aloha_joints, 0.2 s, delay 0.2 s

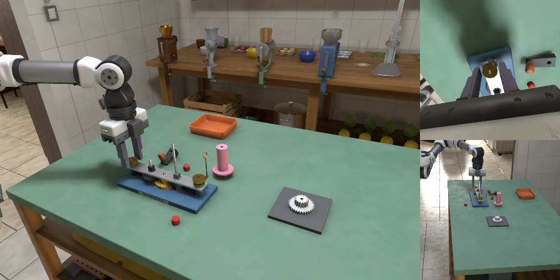R joints -58 110 79 128 68 86 -149, 595 -62 60, 0 1 -100, 98 -21 0, 35. Torso joints 567. Base. Camera 51 -495 458, 82 33 -47, 34 -94 -6
[-1.010, 1.919, 1.386, 2.233, 1.186, 1.504, -2.601, 0.32, 0.567, 0.000, 0.000, 0.000]

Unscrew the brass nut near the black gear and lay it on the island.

[-0.990, 1.819, 1.344, 2.238, 1.241, 1.595, -1.985, 0.32, 0.568, 0.000, 0.000, 0.000]
